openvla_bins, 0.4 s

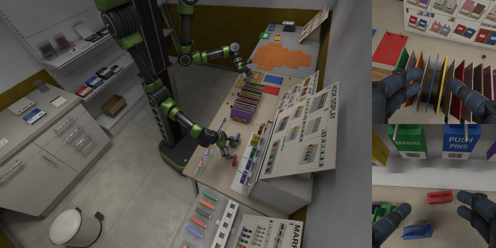R 266 157 977, 63 63 45, -35 75 -56, 63, tips 0 -40 145, 12 39 147, -12 40 147. L 460 -324 1210, 68 62 38, -37 75 -55, 36, tips 0 27 145, 12 -26 147, -12 -26 147. Base. Camera 996, -12 -63 -77

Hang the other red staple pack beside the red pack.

126 131 128 129 127 128 127 128 128 128 128 128 128 128 128 128 128 128 128 128 128 128 73 128 128 128 128 128 128 128 128 128 128 128 128
